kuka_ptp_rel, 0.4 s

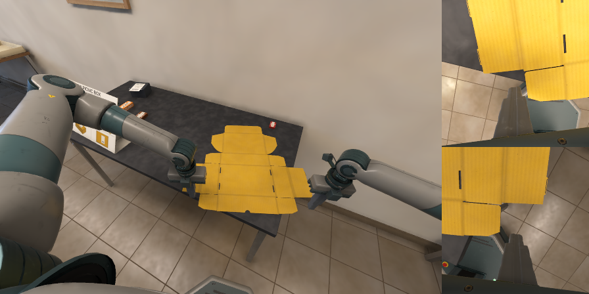R joints 62 49 -81 111 72 -82 52, 522 -245 55, -4 8 -100, 14 -99 -8, 0. L joints 90 44 -124 125 68 -62 98, 449 229 52, 0 0 -100, 20 -98 0, 0. Torso joints 763. Base. Head 15 46. Camera 134 21 709, 67 18 -72, 26 -97 0

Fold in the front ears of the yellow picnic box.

R: PTP_REL {A1 3.50, A2 -2.89, A3 -3.68, A4 -1.08, A5 -0.98, A6 -0.44, A7 0.56}
L: PTP_REL {A1 0.09, A2 0.03, A3 0.02, A4 0.10, A5 0.06, A6 -0.06, A7 0.03}
